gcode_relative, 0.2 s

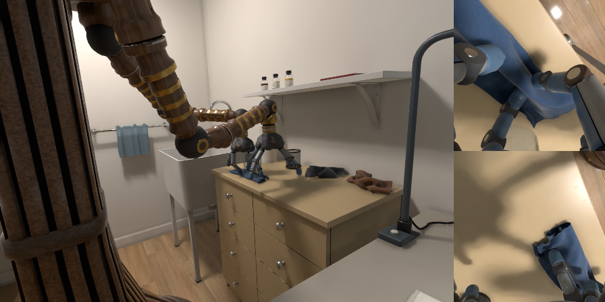R 658 -9 201, 1 -3 -100, -21 98 -3, 195, tips 0 -136 159, 138 0 162, 12 135 163, -138 0 162. L 634 189 167, -4 -1 -100, -100 -5 4, 16, tips 0 17 176, 131 -7 167, 1 -18 176, -140 0 161. Base. Camera 0 -781 494, 48 86 -18, 86 -50 -7

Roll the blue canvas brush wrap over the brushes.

T1 G91 G1 X0.1 Y3.2 Z-4.6 A0.2 B-0.3 C-4.6 S195.4
T1 M100 (middle) -3.2 0.3 -1.1
T2 G91 G1 X0.0 Y0.0 Z0.0 A0.0 B0.0 C0.0 S12.7
T2 M100 (index) -2.3 -2.1 2.5
